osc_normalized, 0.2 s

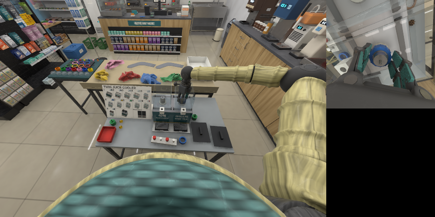R 746 -139 224, 0 0 -100, 79 -61 0, 56. Base. Head 1 50. Camera 127 1 845, 64 2 -77, 3 -100 0

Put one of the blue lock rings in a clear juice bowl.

[0.002, -0.001, -0.001, 0.000, 0.000, -0.621, 0.17, 0.000, 0.000, 0.000, 0.000, 0.000]
